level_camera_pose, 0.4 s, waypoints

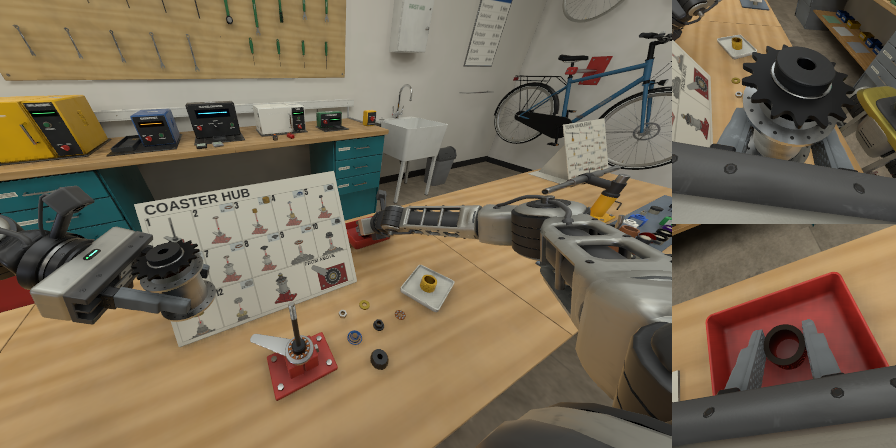R 100 446 633, -24 64 73, 95 0 31, 36. L -197 240 204, 93 37 5, 6 0 -100, 48. Base. Camera 474, 0 56 83, 100 0 0
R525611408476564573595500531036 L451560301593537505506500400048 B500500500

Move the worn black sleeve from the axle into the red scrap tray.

R525612408476564573595500531052 L451560301593537506506500400038
